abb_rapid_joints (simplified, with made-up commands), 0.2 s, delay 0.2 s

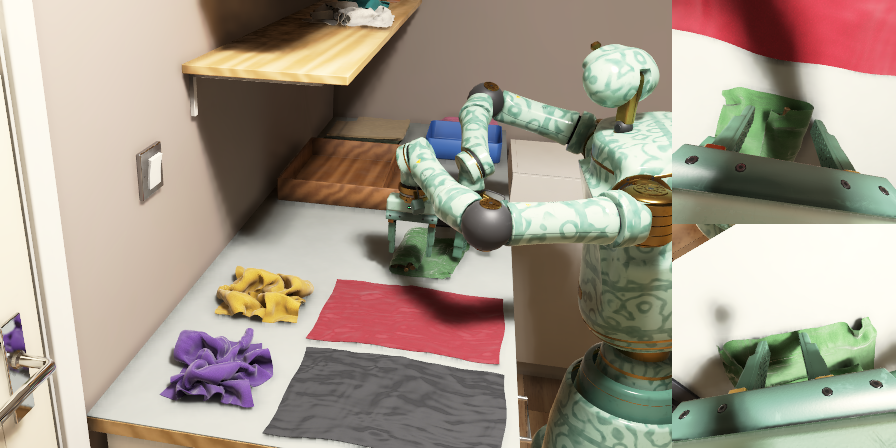R joints 121 9 -107 106 123 -87 130, 447 14 31, 6 0 -100, 18 98 1, 38. L joints 104 26 -83 91 130 -120 13, 555 111 63, -1 1 -100, 100 -5 -1, 72. Torso joints 194. Base. Camera 466 1579 740, 16 -91 -39, -98 -19 3
T_ROB_R: MoveAbsJ [121.4,9.1,-106.6,105.9,123.4,-86.6,129.7], v10, fine, tool0;
T_ROB_R: g_MoveTo 38.0;
T_ROB_L: MoveAbsJ [103.9,26.5,-82.6,91.1,130.0,-120.3,12.5], v10, fine, tool0;
T_ROB_L: g_MoveTo 71.7;
Set_torso [194.3];
Set_base [0.0,0.0,0.0];

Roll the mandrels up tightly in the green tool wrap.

T_ROB_R: MoveAbsJ [121.2,8.2,-106.6,104.9,123.4,-86.5,129.6], v20, fine, tool0;
T_ROB_L: MoveAbsJ [103.1,26.1,-81.4,90.7,129.3,-121.0,8.0], v30, fine, tool0;
T_ROB_L: g_MoveTo 71.6;
Set_base [-0.1,0.0,0.0];
